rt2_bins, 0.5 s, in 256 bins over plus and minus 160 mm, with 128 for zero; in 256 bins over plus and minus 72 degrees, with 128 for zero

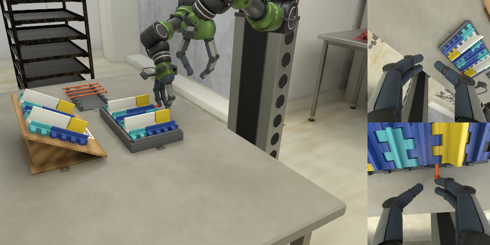R 421 10 48, -1 0 -100, -17 -98 0, 22, tips 0 -20 145, 12 20 147, -12 19 146. L 482 240 232, 0 0 -100, 48 -88 0, 22, tips 0 20 145, 12 -19 147, -12 -19 147. Base. Camera 1066 879 482, -58 -69 -42, -77 64 1

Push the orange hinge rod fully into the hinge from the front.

0 141 126 128 128 128 128 212 128 128 128 128 128 128 128 128 128 128 128 128 128 128 128 210 128 128 128 128 128 128 128 128 128 128 128 128
